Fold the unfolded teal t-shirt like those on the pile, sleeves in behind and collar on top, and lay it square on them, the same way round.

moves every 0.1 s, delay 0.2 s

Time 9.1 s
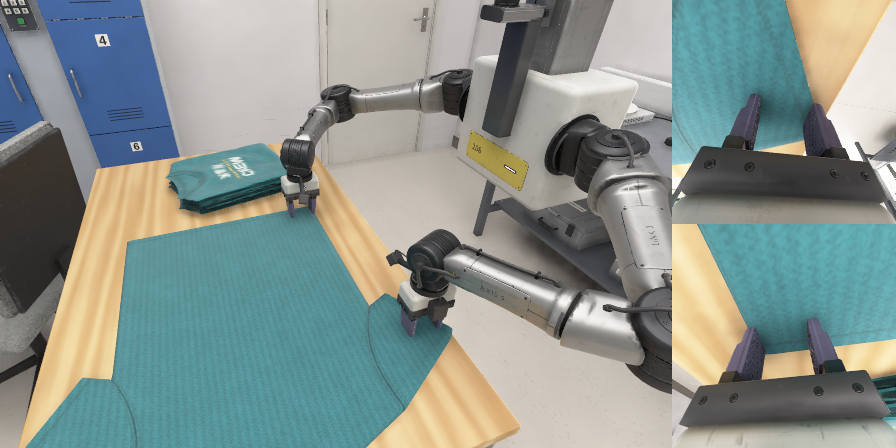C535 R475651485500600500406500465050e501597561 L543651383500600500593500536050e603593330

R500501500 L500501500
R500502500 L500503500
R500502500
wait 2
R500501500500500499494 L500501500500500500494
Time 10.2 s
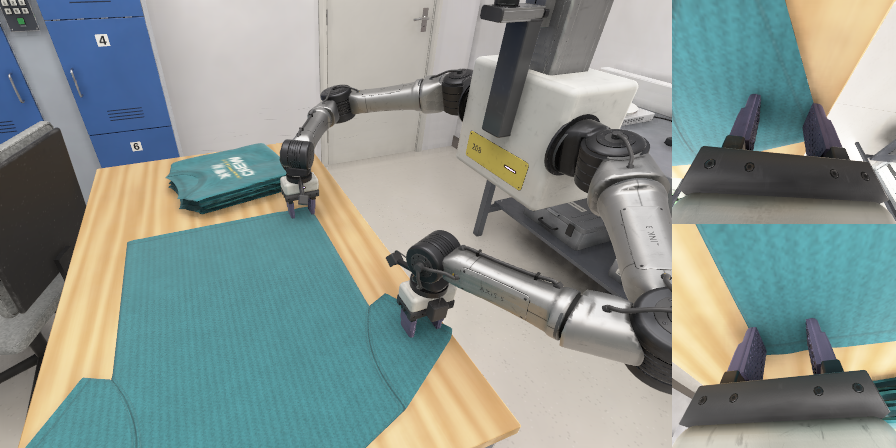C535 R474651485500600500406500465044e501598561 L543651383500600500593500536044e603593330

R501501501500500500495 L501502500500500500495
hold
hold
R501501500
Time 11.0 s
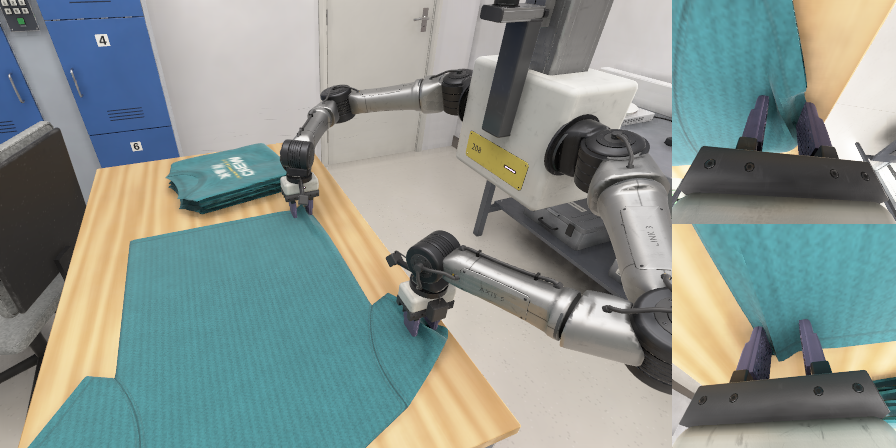C535 R474651485500600500406500465034e501598561 L542651383500600500593500536035e604593330

R501501501500500500495 L501502500500500500495
hold
hold
R500501500
R500501500500500499495 L501502501500500500495
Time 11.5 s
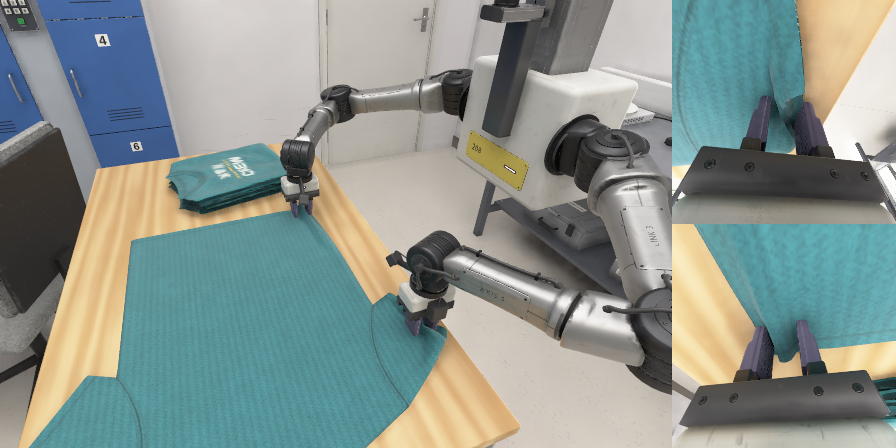C535 R475651485499600500406499465029e501598562 L542651383500600500593500536030e604593330

hold
hold
hold
R501501501500500500495 L501502500500500500494
hold
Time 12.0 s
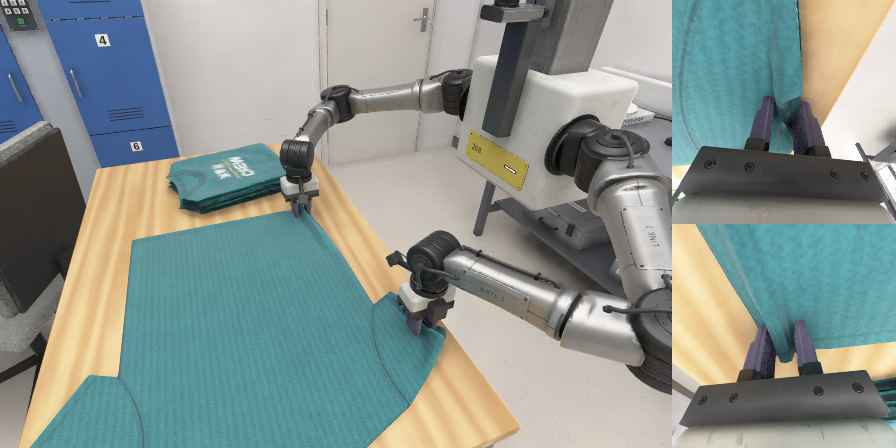C535 R474651485500600500406500465024e501598561 L542651383500600500593500536025e604593330

hold
hold
R501501500500500500495 L501502500500500499495
hold
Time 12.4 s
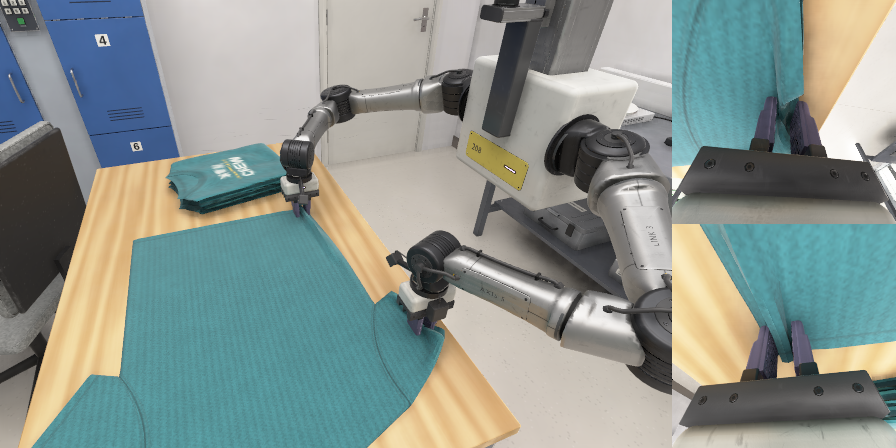C535 R474651485500600500406500465019e501598561 L542651383500600500593500536019e604593330

hold
hold
R501501500500500500495 L501502501500500500495
hold
hold
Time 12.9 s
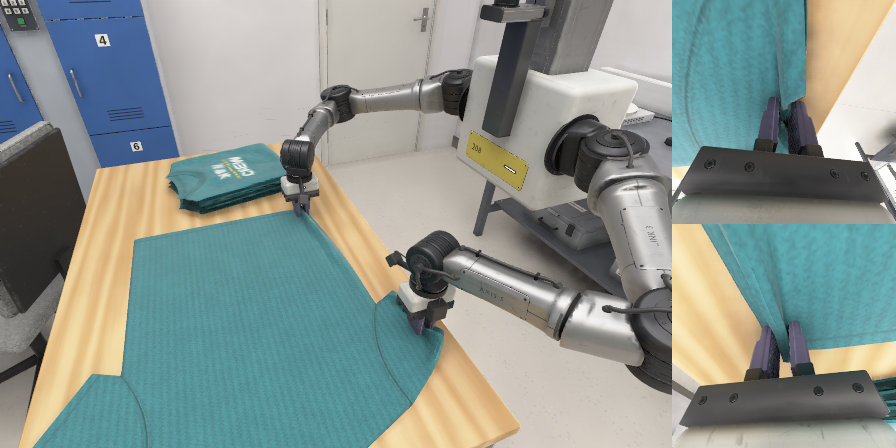C535 R475651485500600500406500465011e501598561 L542651383500600500593500536010e603593330

R500501500500500500497 L501502500500500500497
hold
hold
hold
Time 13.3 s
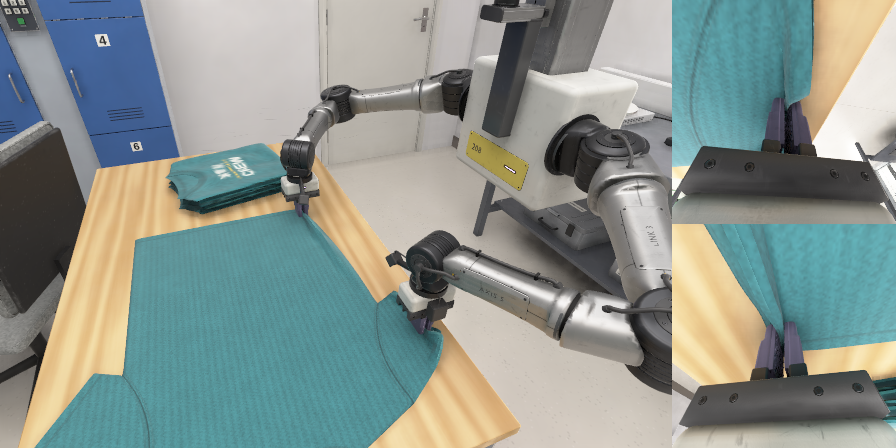C535 R475652485500600500406500465005e501598561 L542651383500600500593500536004e604593330

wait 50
R501499501500500499500 L502499501500500499500
R502497501 L503497501500500498500
R503495501501500499495 L504495501501500498500
R504495501501500498500 L504494501501500498500
R504495501 L504494500501500497500
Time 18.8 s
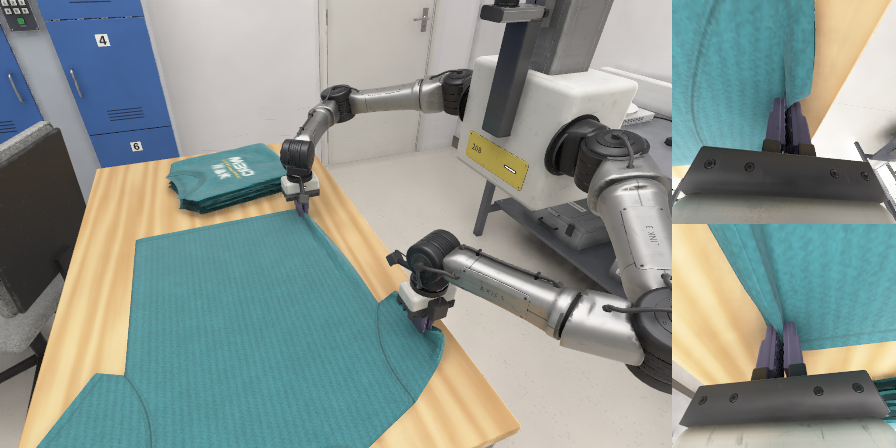C535 R475651485501600500406501465005e501597562 L543651383501600501593498536004e604593330

R505496501500500498500e500496501 L505494501501500497500
R507497502501500498500e500496501 L506495502501500497500
R508498503501500497500e500497501 L508496502501500496500
R510499503501500497500 L510496502502501495500
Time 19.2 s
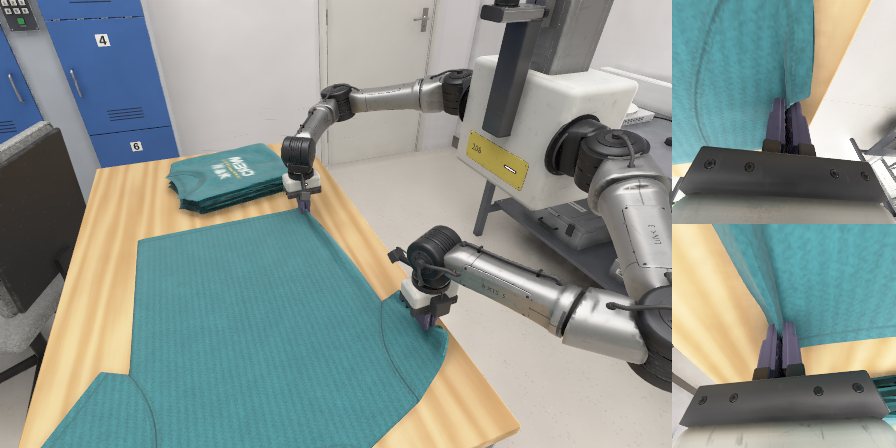C535 R477649485503600501406504465003e501596562 L545648384505600502593495536004e604591329

R511498503501500497500 L511495503502501495500
R513498503502500497500 L513496504502500494500
R514499504502500496500 L514497504502500494500
R516499504501500496500 L515497503502500494500
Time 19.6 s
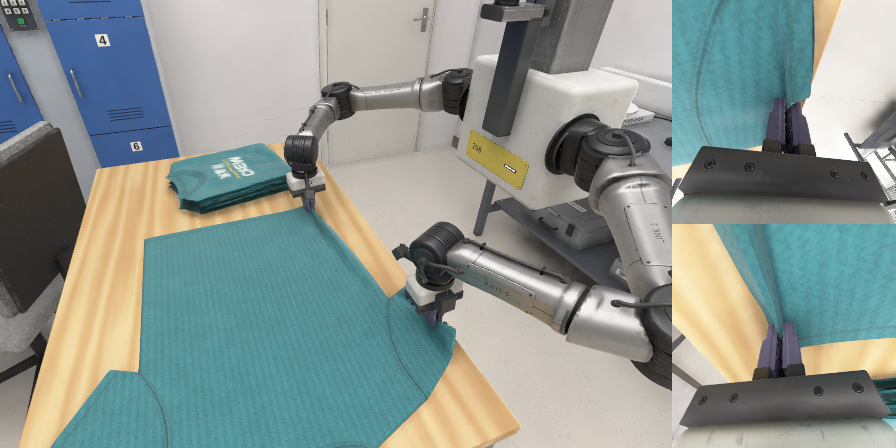C535 R481648487507600503407508465003e501596563 L549646385511599505593488535004e605591329

R517499504501500496500 L516496504502500494500
R518499505501500496500 L518496505502500494500
R518500505502500496500 L518497505502500494500
R518499505502500496500 L518497504502500494500
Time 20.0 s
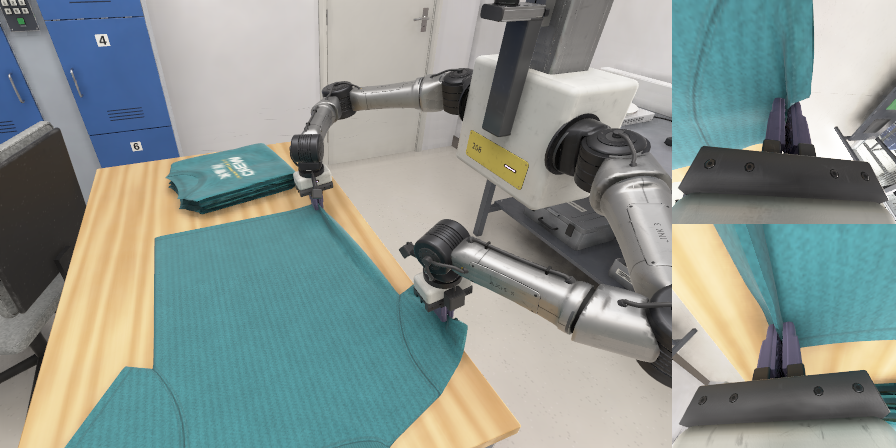C535 R488647488512599504407513465003e502596565 L555644386520598507591479535004e607590328

R518499505502500496500 L518497504503500494500e507497498
R518499505501500496500 L518496504502500494500e506496498
R518500504501500496500 L517496505502500494500e505497498
R517500504501500496500 L516496505502500494500
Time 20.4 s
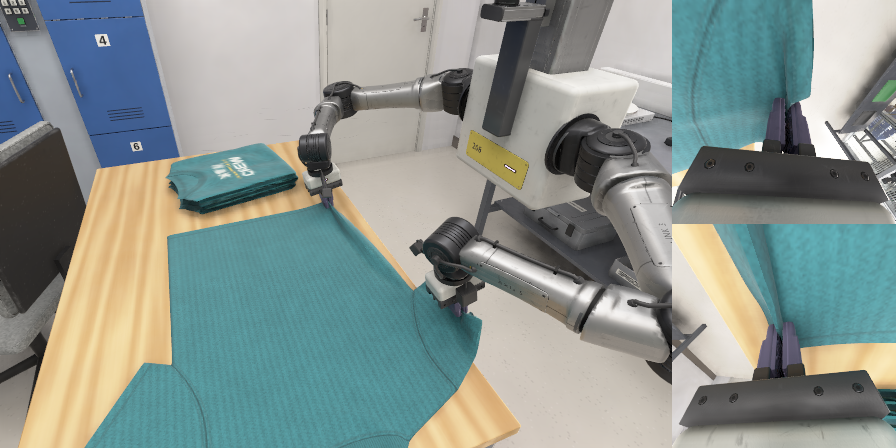C535 R495647490517598507408519466003e503596567 L563643388528595511589470534004e610589328

R516499504502500496500 L515497504502500495500
R515499504502500496500 L516497503502500495500
R515500504501500496500 L516497503502500495500
R515500504501500496500 L515497504502500494500
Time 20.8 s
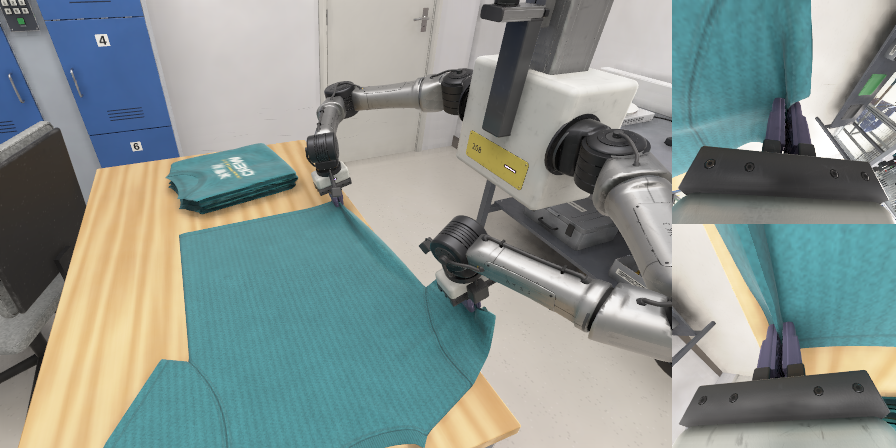C535 R502647492522597509409524466003e504597568 L569642390535593513587463533004e612589327

R515499504501500497500 L514497504502500495500
R514499504502500497500 L514497504502500495500
R514500504501499497500 L514497503502500495500
R514500503501500496500e501499502 L513498503502500495500
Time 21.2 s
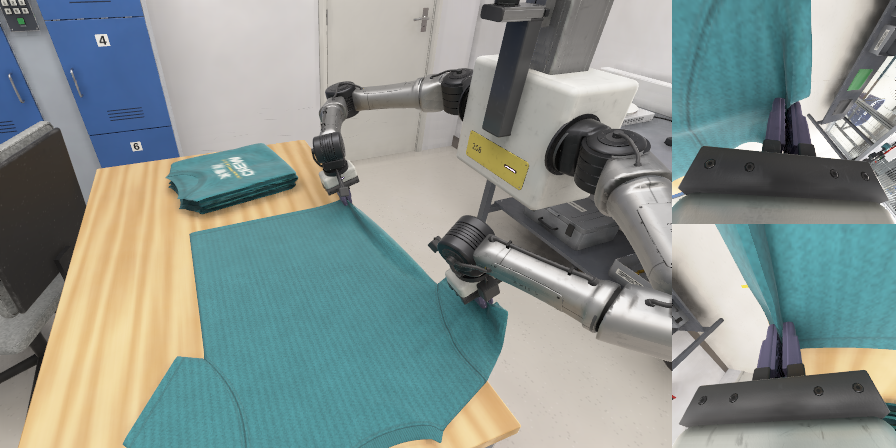C535 R508647494527596510410528466003e505597570 L575640392541590516584456532004e614589327

R513499503501500497500e501498503 L512498503501500496500
R512499503501500497500e501499503 L511498503501500496500
R511500503501500497500 L511498503501500496500
R511500503501500497500 L511498502502500496500
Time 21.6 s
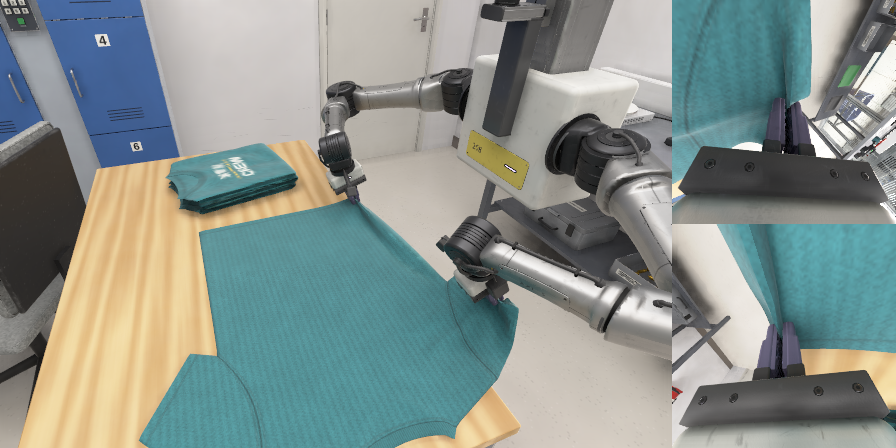C535 R514646495531595511412533466003e505597571 L581639393547587518581450531004e616589327

R510500503501500498500 L510498502502500497500
R509500502501500498500 L509499502501500497500
R507500502501500498500 L507499502
R504500501 L504499501500500498500
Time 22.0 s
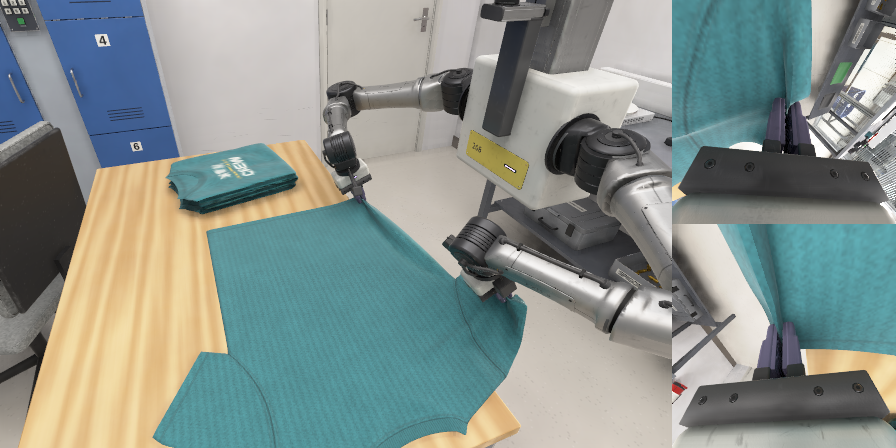C535 R518646496534593513413536467003e506598572 L585639394551584520578446530004e618589326

hold
hold
hold
hold
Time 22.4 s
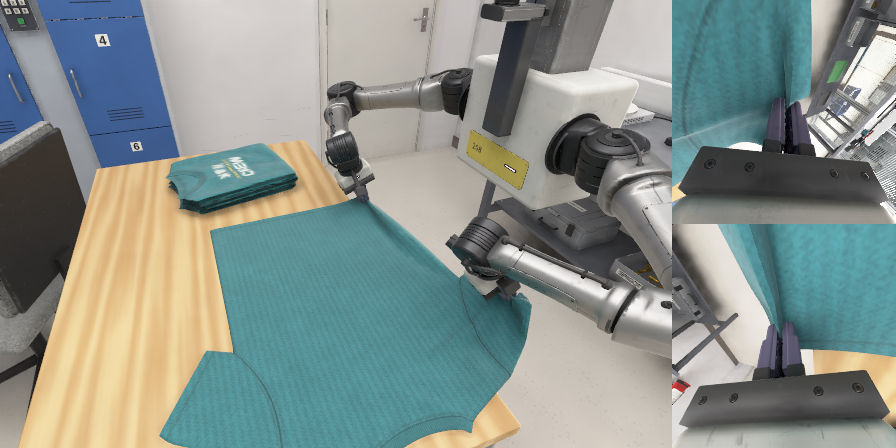C535 R520646497535593513413537467003e506598572 L586638394553583520577444530004e618589326

hold
R500498500500500499500 L498496499
R499496499 L496491498
R498495499501500498500 L493488498501500500500
R497495499 L492487497501500499500
R497495499501500498500 L491487497
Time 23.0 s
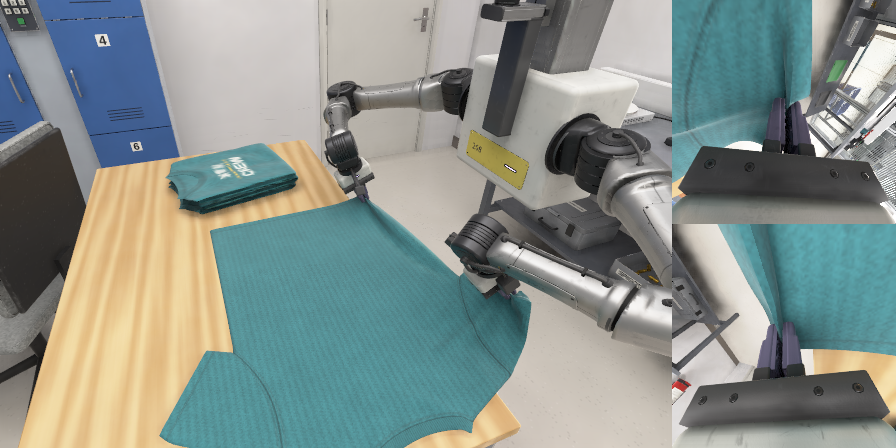C535 R519645496536592513414539467003e505598571 L585635394553583520577444530004e617588326

R497495499501500498500 L490486496
R497495499501500497500 L489486496500500499500
R496494499501500497500 L488485495
R496494498501500497500 L487485495501500499500
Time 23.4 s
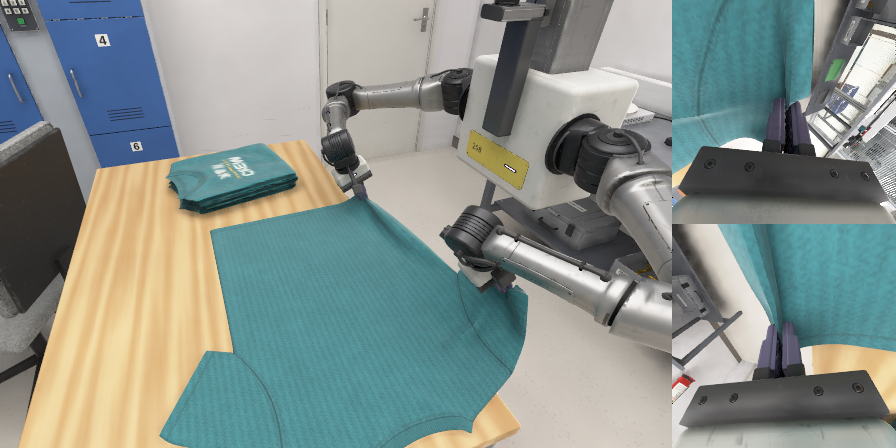C535 R518643496539591515415542468003e505597570 L581630392554582520577443529004e615586326

R495495498501500498500 L486485495
R495495498501500497500 L484485495500500499500
R494494498501500497500 L483484494500500498500e487491502
R493493498501500497500 L480484492
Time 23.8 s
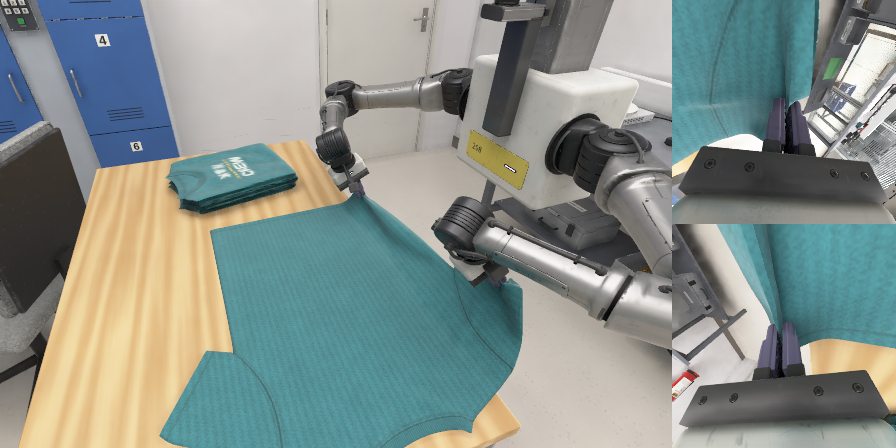C535 R516641495542589516417545469003e504596569 L575623390555581521576442529004e611584327

R492493497501500497500 L478483491
R492494497502500496500 L476483491501500499500
R492494497502500496500 L475484491
R491495496501500496500 L474486491500500499500e483490504
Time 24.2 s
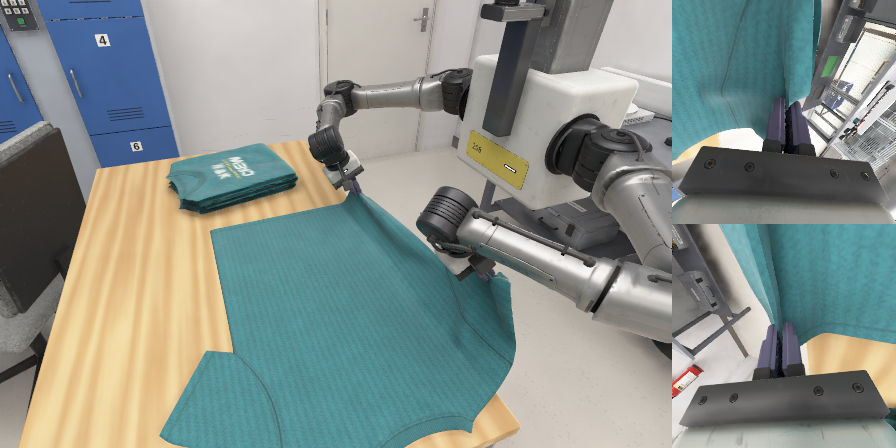C535 R513638494546587517419550469003e503595567 L566616387556580522575440528004e606581328

R491496496501500496500e498500497 L474489491500500499500e482485505
R491497497502500496500e496497492 L474495490500500498500e482483506
R491499497502500496500 L473499489501500498500e483485506
R490500496502500496500 L473502490501500498500e480486508
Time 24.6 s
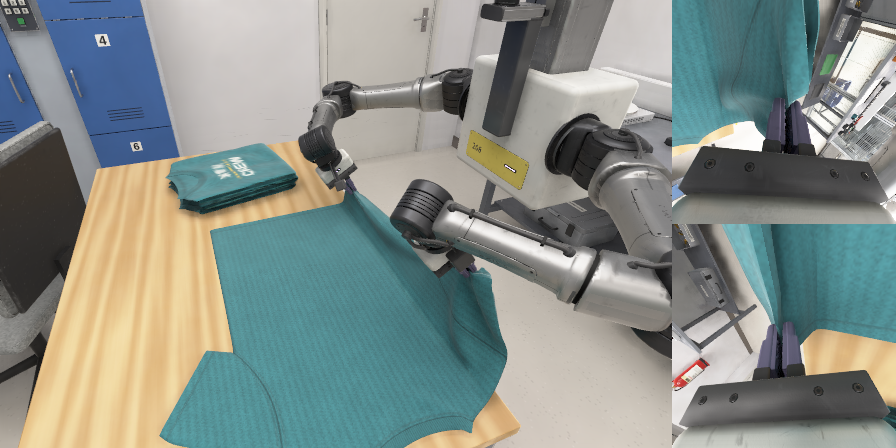C535 R509636493551584519422555471003e501595564 L555612382558579522573438528004e598576330

R490500496501500496500e496496491 L473504490e480483509
R490501496501500496500e495493491 L473507490500500499500e479484510
R490501496501500497500e495493491 L473508490500500498500e478488511
R491500497502500497500e496494491 L474508491501500498500e478491512
